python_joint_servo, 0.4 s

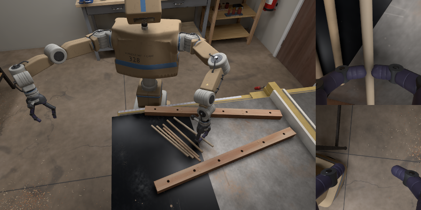R joints 94 37 4 2 -85 -79 121, 525 -481 145, 24 17 -96, 32 -94 -9, 65, tips 0 -41 146, 0 41 147. L joints 104 31 -122 67 -69 14 86, 502 370 26, 7 6 -100, -76 64 -2, 4, tips 0 11 129, 0 -9 130. Torso joints 495. Base. Camera 1113 209 987, -66 -9 -75, -11 99 -2
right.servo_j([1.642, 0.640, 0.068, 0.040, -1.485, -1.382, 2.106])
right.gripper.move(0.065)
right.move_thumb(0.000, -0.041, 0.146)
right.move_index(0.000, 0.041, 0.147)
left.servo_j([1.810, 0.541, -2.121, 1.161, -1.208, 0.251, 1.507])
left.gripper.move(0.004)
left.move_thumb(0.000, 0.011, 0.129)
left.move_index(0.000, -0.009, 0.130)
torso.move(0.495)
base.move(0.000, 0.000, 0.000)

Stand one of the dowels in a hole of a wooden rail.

right.gripper.move(0.066)
right.move_thumb(0.000, -0.042, 0.146)
left.servo_j([1.863, 0.729, -2.009, 1.150, -1.152, 0.309, 1.538])
left.gripper.move(0.000)
left.move_thumb(0.000, -0.005, 0.117)
left.move_index(0.000, 0.017, 0.109)
